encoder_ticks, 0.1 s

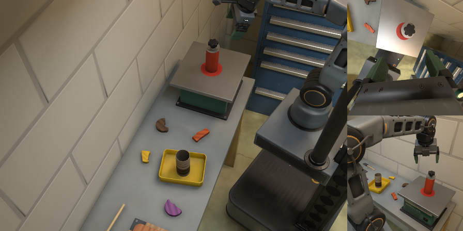R joints -9 -15 108 0 68 144, 409 58 415, 32 5 -95, 68 -70 19, 89. Torso joints 479. Camera -132 1011 1287, 41 -45 -79, -77 -64 -4
1940,1877,3279,2047,2820,3684,89,479

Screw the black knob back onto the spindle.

done
